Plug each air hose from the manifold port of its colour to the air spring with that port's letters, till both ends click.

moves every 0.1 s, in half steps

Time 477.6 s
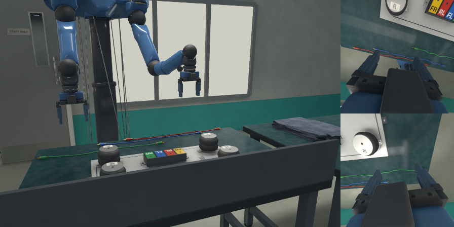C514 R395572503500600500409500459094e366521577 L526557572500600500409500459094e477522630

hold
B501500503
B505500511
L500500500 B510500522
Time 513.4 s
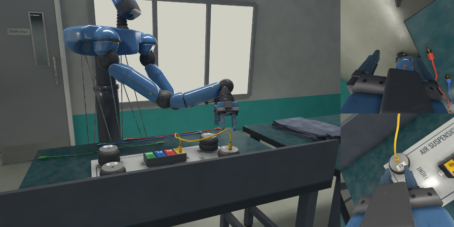C514 R567584507495575434401503510039e493558561 L584620660500600500461500408094e509585669

R498486500e500486500 L500484500e500486500
R498474500e498474500 L500474500e498472500
R500466500e500464500 L498466500e498464500
R498460500e500460500 L498460500e500462500
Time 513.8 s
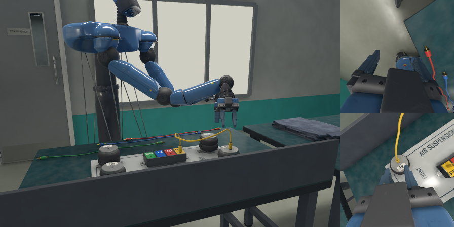C514 R567579507495575434401503510039e493553561 L584614660500600500461500408094e509580669

R500450500e502458500 L500450500e502458500
R500452500e502458500 L500452500e502458500
R500456500e500458500 L500456500e500460500
R500458500e500460500 L500458500e500460500
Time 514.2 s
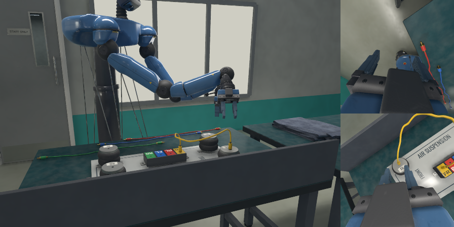C514 R567569507495575434401503510039e494544561 L584605660500600500461500408094e509571669

R498462500e500462500 L500462500e500462500
R498462500e500462500 L500462500e500462500
R500462500e500462500 L500462500e500462500
R500460500e500460500 L500460500e500462500
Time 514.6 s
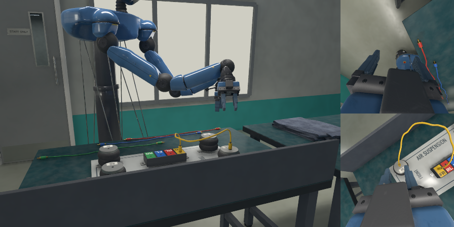C514 R567559507495575434401503510039e494535561 L584595660500600500461500408094e509562669

R500460500e500460500 L498462500e500460500
R500458500e500460500 L498460500e500460500
R498462500e500462500 L500462500e500460500
R498462500e500462500 L500460500e500460500
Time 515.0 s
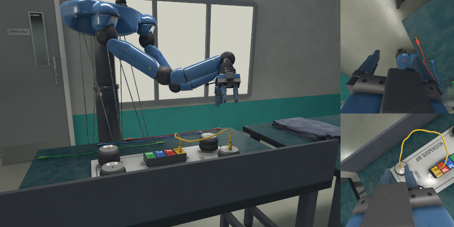C514 R567551507495575434401503510039e493526561 L584587660500600500461500408094e509553669

R500460500e500460500 L500458500e500460500
R500458500e500460500 L500460500e500460500
R500460500e500460500 L500462500e500460500
R500460500e500460500 L498460500e500460500
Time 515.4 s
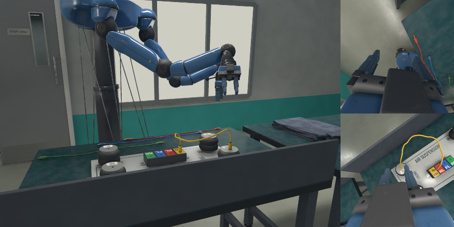C514 R567541507495575434401503510039e494517561 L584578659500600500461500408094e509544669

R498460500e500460500 L498460500e500460500
R498458500e500460500 L500458500e500460500
R500460500e500460500 L500460500e500460500
R500464500e500462500 L500462500e500460500
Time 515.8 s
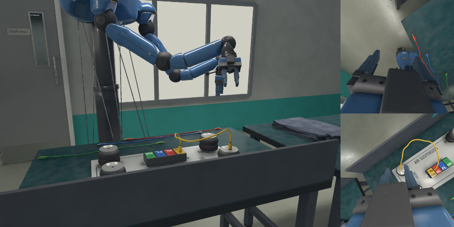C514 R567532507495575434401503510039e494508561 L584568659500600500461500408094e509535669

R500472500e498464500 L500470500e496462501
R500480500e498472500 L498480500e496472501
R498490500 L498490500e498486500
hold
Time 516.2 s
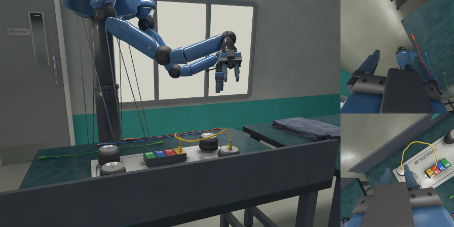C514 R567528507495575434401503510039e493502561 L584564660500600500461500408094e509529669

R500498500
hold
hold
hold
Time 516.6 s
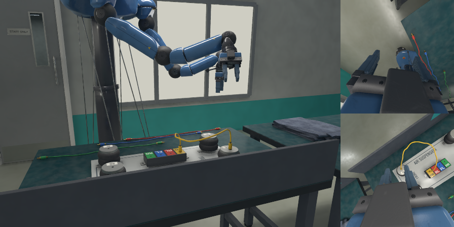C514 R567528507495575434401503510039e493502561 L584564659500600500461500408094e509529669

B500500497
B500498488
B500497477
B499496467
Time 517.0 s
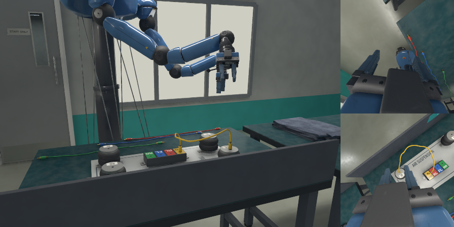C514 R560528500492575434401503515039e490502558 L585564651500600500456500410094e510529665

B499494458
B499493449
L498498498 B499492441
B498491435
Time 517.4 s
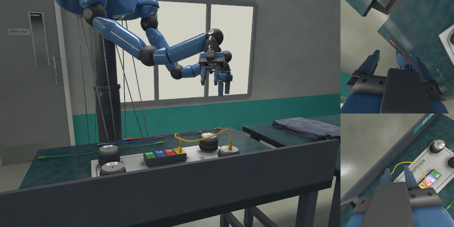C514 R534528475481575437405503531039e476502545 L584564620500600500442500419094e512529648

B498491430
B498491426
B498490424
B498490424
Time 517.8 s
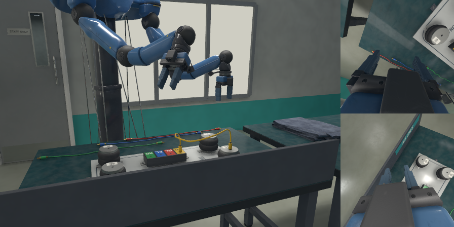C514 R498528453469575442413503550039e452502532 L576564585500600500427500432094e510529624

B498490424
B498490426
B498491430
B499492436
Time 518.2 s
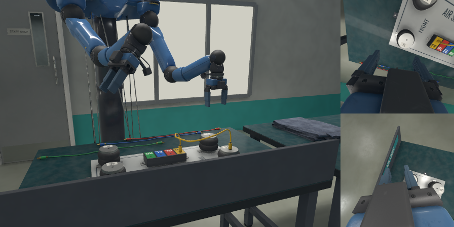C514 R447528435455575452429503570039e426502524 L556564543500600500412500453094e504529600

B499492442
B499493450
B499495458
B499496468
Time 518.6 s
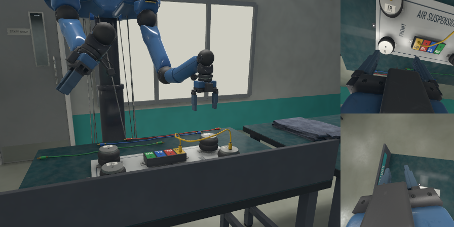C514 R416528431449575459440503580039e407502522 L539564522500600500406500466094e496529585

B500497478
B500498488
hold
hold
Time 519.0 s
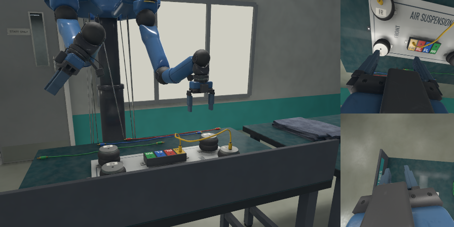C514 R409528431447575460442503582039e401502522 L535564518500600500405500469094e493529581

hold
hold
hold
L498498500
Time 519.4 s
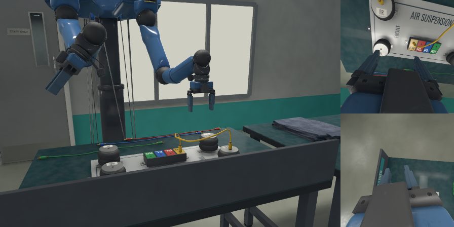C514 R410528432447575460442503582039e401502522 L536564518500600500405500469094e493529581

hold
hold
hold
R495506509505496503500 L497504505500502498460
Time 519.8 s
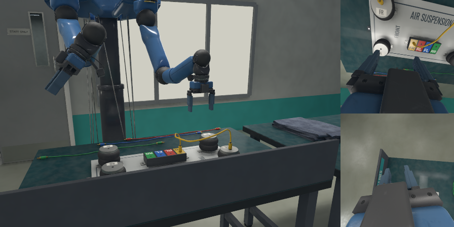C514 R409528432447575460442502581039e401502522 L536564518500600500405500469094e493529581

R487514520509490505500 L493508507499506494460
R478522532515484508500 L487510510499510492460
R474526540520478511500 L482510515499514490500
R470530545522476513500 L475512520500516488500
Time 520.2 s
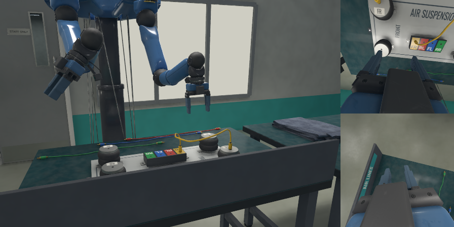C514 R406533438447576462433490574039e398510527 L533566520506600499403505476082e489532585

R469534547522476513500 L471514524502518488460
R469534547524476513500 L470514527504520487471
R471534547524474513500 L468512529504520487500
R471534547524474513500 L466510531506520489500
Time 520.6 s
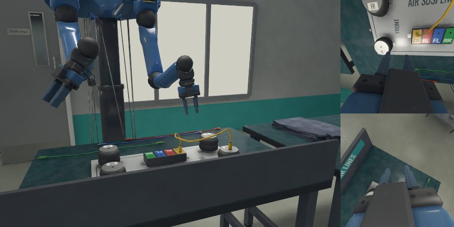C514 R399540448447578465422472556039e393520535 L527569526515599500402515491038e481537593

R469532547524476513500 L464508532508520489500
R469532547522476513500 L464508532509520491500
R469534547522476513500 L465510534509520491500
R469534547524476513500 L463512534511520490500
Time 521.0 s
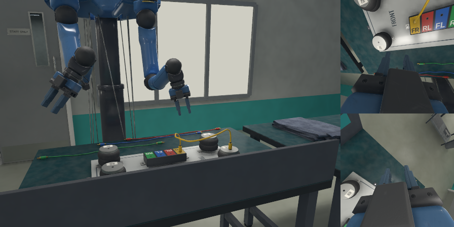C514 R391549460446578470416454530039e387528544 L518572534525597503404524510038e475540601

R469532547524474513500 L463514534513520492500
R469532547522474513500 L465514534513520492500
R469534547522476513500 L467516533513520492500
R471534547524476513500 L466518531513520494500
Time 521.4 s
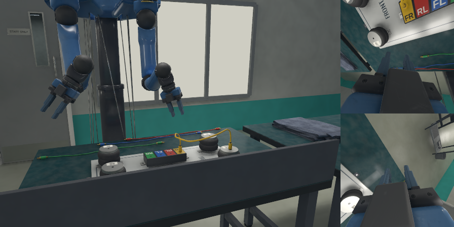C514 R384556471444578473418443504039e382534553 L510575542532594508408529528038e470542610

R471532547524476513500 L468520529513518494500
R469534547522474513500 L470522529515518494500
R469534547522474513500 L470524529515518494500
R469534547524476513500 L470528527515518494500
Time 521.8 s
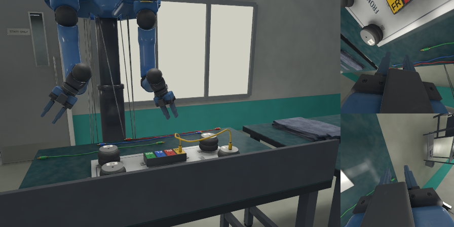C514 R377564481442577475426437477039e376538563 L503580548538591514415529544038e467542617

R471534547524476513500 L472528526515518494500
R470536545524476513500 L472530526515518494500
R470536545524474513500 L473530524516518496500
R470536543522474513500 L475530524516518496500
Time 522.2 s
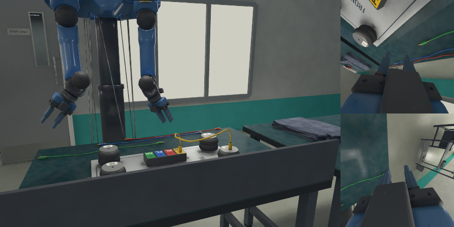C514 R371572492439576478439437452039e371541573 L497587554545587519423527559038e466543622

R470536543522476513500 L473532524515518494500
R472536543524476513500 L473532524515518494500
R472538543524474513500 L475530524513518494500
R472540543524474513500 L477530524513518494500
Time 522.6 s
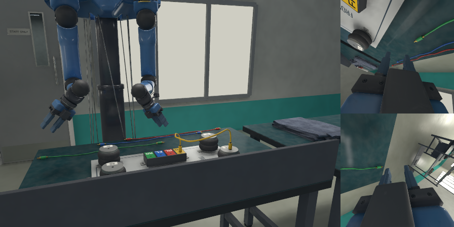C514 R364581501436574479457443430039e366542583 L491594559553582521434523572038e466542626

R474538540522476511500 L477530522516516496500
R474538540522476511500 L477530520516516496500
R473540538524474513500 L477530520515518494500
R473540538524474513500 L477530522515518494500
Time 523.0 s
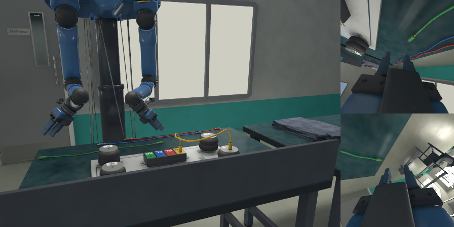C514 R358590510433572480477454414039e361542592 L486601564560577524446517582038e467542627

R473540538522474511500 L479530519516518496500
R475540536522474511500 L483528519516518496500
R475540534524476513500 L484528516516518496500
R476540532524476513500 L488526514515518494500
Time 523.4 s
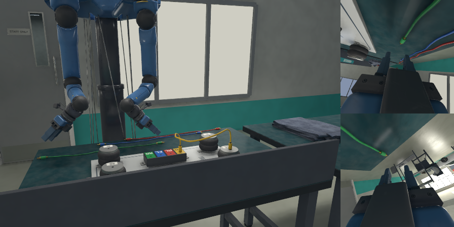C514 R353599518431569479498470405039e358542599 L482608568566571524459508591038e468542627

R476540528524474513500 L494524511513518494500
R477538524522474511500 L497522507512514496500
R481538519522474511500 L501516506512512496500
R482536515522476511500 L503510504508508497500
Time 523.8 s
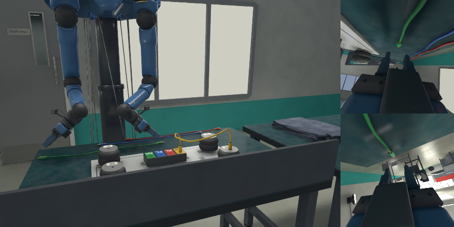C514 R348608523429567477520488403039e356541603 L482612570572566523469501595038e468542625

R485532508520478509500 L502506502504504499500
R490524501515484508500 L502504500502504500500
R496514499511490504500
R500508498504494501500 L500500500
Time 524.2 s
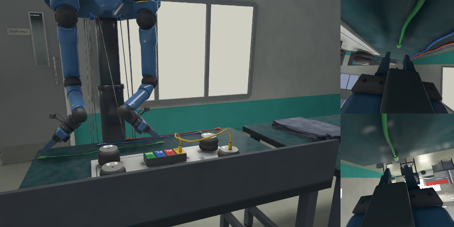C514 R346612523429566476531499405039e356541603 L482613570572565522471500596038e468542625

R498504500502498502500
hold
R500500500
hold
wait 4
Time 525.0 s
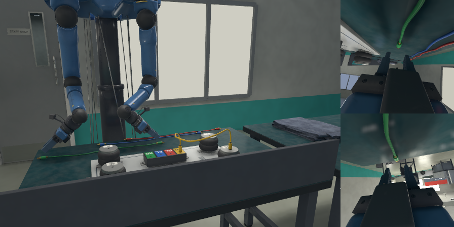C514 R346613523428565476531500405039e356541603 L482613570572566522471500596038e468542625

R498512498500498500500 L502512502500498500500
R493524497 L507524503500496502500
R492530497500498498500 L508530503500496502500
R492530497 L508532503500496500500
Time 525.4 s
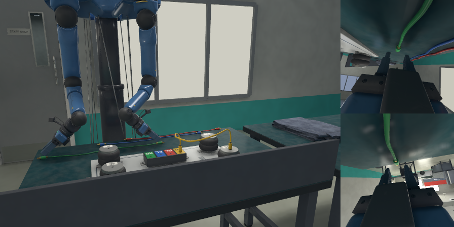C514 R345617523429566475533500405039e357541602 L483617570571566524469500595038e467543623

R493528495 L507530503
R493522497 L507524503
R496512499 L504512501500500502500
hold
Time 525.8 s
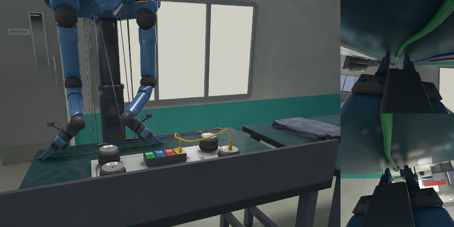C514 R343622522429566475533500406039e358542600 L485622571571566525468500595038e466543621

hold
R500500502500500500462 L500500500500500500462
hold
hold
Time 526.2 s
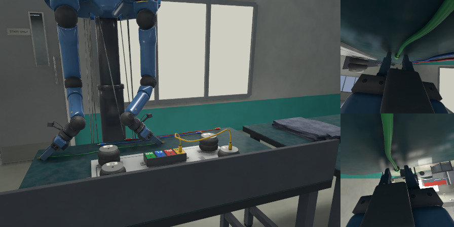C514 R343622522429566475533500406039e358542600 L485622571571566525468499595033e466543621

hold
hold
hold
hold
hold
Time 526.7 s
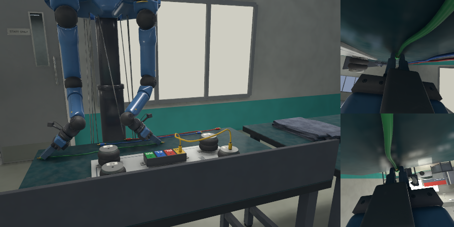C514 R343622522429566475533500406013e358542600 L485622571571566525468499595013e466543621

R502490500499504494500 L500492500497494505500
R506478497498508488500 L500482500493488509500
R517464489497514482500 L501474496492484513500
R531454479497518478500 L505468493490478518500
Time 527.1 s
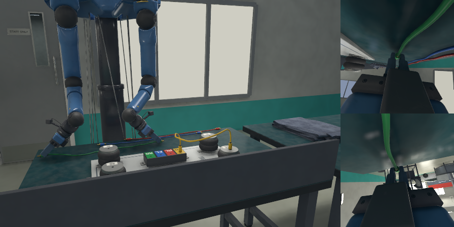C514 R345618521434572479527496404013e358541601 L485619570564572527460501592013e467542624

R549448464498520474500 L508468487489474522500
R562448454498522472500 L511472480487474522500
R569448449498522472500 L516474473487474522500
R573448449498520472500 L518476471487474522500
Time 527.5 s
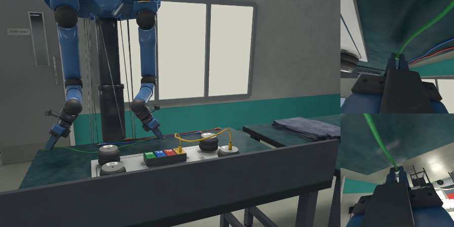C514 R358606512447584486509490401013e361542593 L487612566544584531442500582013e466542625

R575448448496518472500 L518478469485474522500
R577450448496518474500 L515480467485474522500
R577450448498518474500 L513482464485476522500
R579452448498518472500 L510482460485476522500
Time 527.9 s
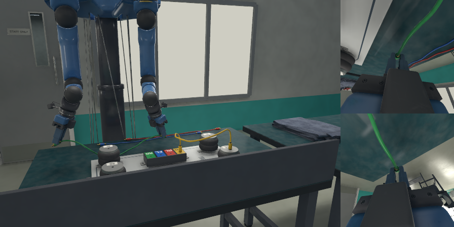C514 R375595500464593491493487401013e367542580 L491608559522594527427497569013e466543621

R579452448496518474500 L508482456485476522500
R581454446496518474500 L505482455485476524500
R583456445496516472500 L501480451485476524500
R585458445496516472500 L499478450483476523500
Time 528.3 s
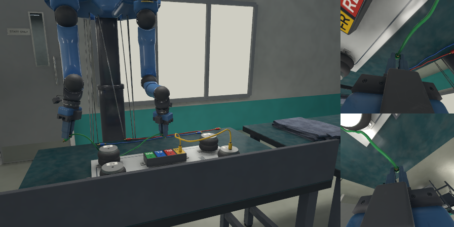C514 R391586489480598492478487403013e373539566 L492605550502598520418490556013e468542614

R587464445496516472500 L494478444481478523500
R589472444494514471500 L489476439479478523500
R591482442492514471500 L484476434479480521500
R590490440491514469500 L481476428475482520500
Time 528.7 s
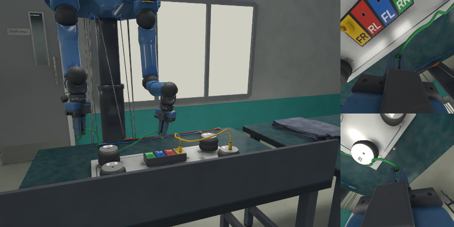C514 R411579477500599489465489407013e379534553 L490599537483598504412482543013e471541608

R591500442489512467500 L479478424470484519500
R589508446489512467500 L474484423468486515500
R581516450487512468500 L472492423467488509500
R574522451487512466500 L472498423464490505500
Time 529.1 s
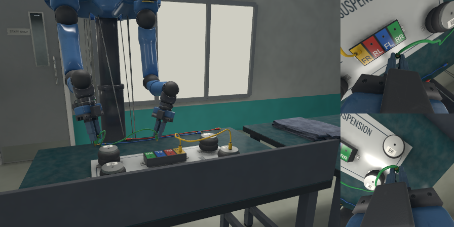C514 R433580463524595479452493412013e384530546 L484596517471593477409481537013e472541606

R563530458487510466500 L478506431462492502500
R552534466485510468500 L481514440461494498500
R539534476485510470500 L483520452463496495500
R526532484486508472500 L489522467467498493500
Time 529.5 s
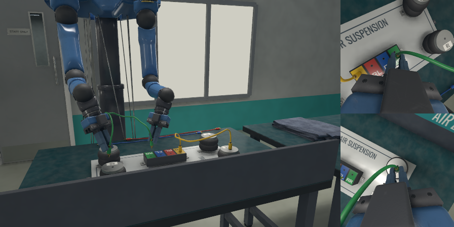C514 R445586455544584468444498417013e384529545 L479598504473583451407491536013e470542608

R511524492489506479500 L496516484475498494500
R502516498492504487500 L499510496485498494500
R498510500495502493500 L500506500492500497500
R498506500 L500504500496500499500
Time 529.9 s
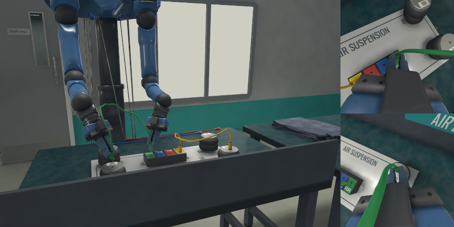C514 R447590453552576462441499419013e383531547 L479601501476576440407499536013e469542611

hold
hold
hold
hold
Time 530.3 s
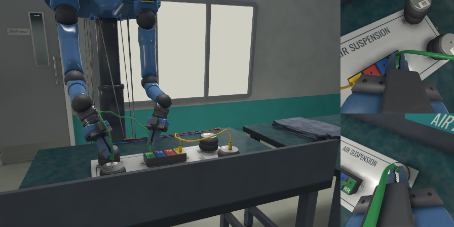C514 R447591453553576461441499419013e383531547 L479601501476576439407500536013e469542612

hold
hold
R500508502500500498500 L498508500498500500500
R500516502501502496500 L498516502
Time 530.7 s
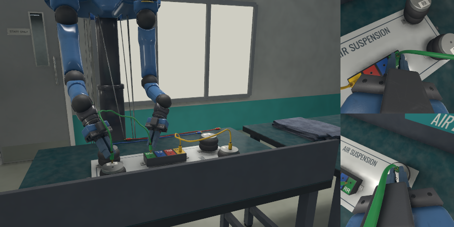C514 R447591453553575461441499419013e383531547 L479602501476575439407500536013e469542612

R500518502 L498518502498500502500
R500516502 L500516500
R500514500 L500514500
R500514500 L500514500
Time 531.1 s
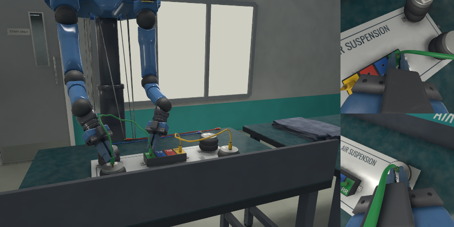C514 R447595454554575461441501419013e383530546 L479605501476575438407499536013e469542611

R500514500 L500514500
R498518502 L498516502
hold
hold
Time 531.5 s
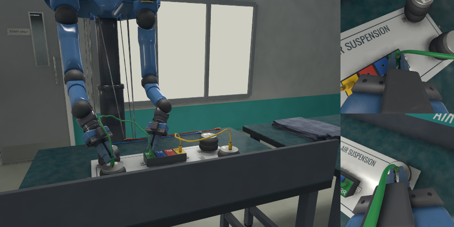C514 R447596453554574460441500420013e383530546 L479606501476573436407500536013e469542611

hold
hold
R500514502502498502500
R500516502 L498514502
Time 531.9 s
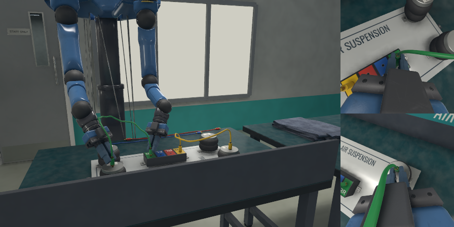C514 R447596453555574460441500419013e383530546 L479607501476574437407500536013e469542611

R500520502505500503500 L498518502506502499500
R498526502505500505500 L498524502508502499500
R499532504507500505500 L498530502
R499540504509498507500 L498536502510500501500
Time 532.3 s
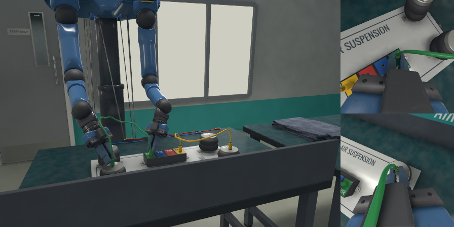C514 R447597453554574460441500419013e383529544 L479607501476574437407500536013e470542610

R499546504509498509500 L498540502512500500500
R499550506 L499544504514502500500
R497554507509500509500 L499548504
R497554507 L497548505
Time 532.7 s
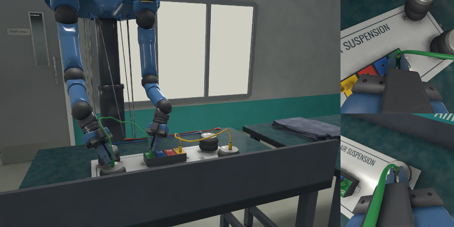C514 R447598453554574460441500419013e384528543 L479608501475574438407499536014e470541609

hold
R499542506 L496536503
R499526504507500505500 L498520502508500499500
R499514504505500503500 L498510502504500499500
